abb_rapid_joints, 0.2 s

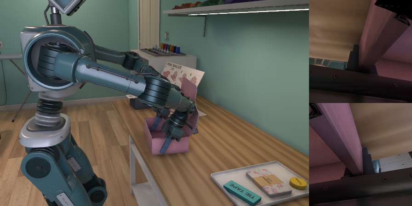R joints 75 23 -106 74 104 -81 50, 411 -116 23, -43 2 -90, -2 -100 -1, 9. L joints 74 20 -103 70 103 -86 45, 419 114 26, -46 2 -89, -5 -100 0, 9. Torso joints 439. Base. Camera 182 -1023 530, 20 93 -31, 98 -20 1
T_ROB_R: MoveAbsJ [75.2,22.9,-105.7,74.4,103.7,-81.4,49.7], vmax, fine, tool0;
T_ROB_R: g_MoveTo 9.4;
T_ROB_L: MoveAbsJ [74.1,20.4,-103.5,69.9,102.6,-85.6,45.2], vmax, fine, tool0;
T_ROB_L: g_MoveTo 9.2;
Set_torso [438.6];
Set_base [0.0,0.0,0.0];

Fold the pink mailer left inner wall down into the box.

T_ROB_R: MoveAbsJ [74.8,22.4,-105.5,72.4,104.7,-82.6,47.9], vmax, fine, tool0;
T_ROB_R: g_MoveTo 8.1;
T_ROB_L: MoveAbsJ [71.8,18.4,-103.9,63.2,104.0,-88.1,41.0], vmax, fine, tool0;
T_ROB_L: g_MoveTo 8.2;
Set_torso [437.5];
